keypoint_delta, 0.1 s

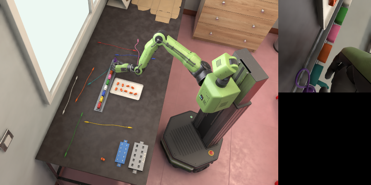R -65 1617 1273, -52 29 81, -84 3 -54, 9, tips 17 30 107, 17 65 108, 7 43 74, -10 40 66. Base. Camera 1669, 6 84 53, 100 -7 0

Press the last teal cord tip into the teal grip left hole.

R511479493502504500494502496t500500500i500500500m500501500r500500500
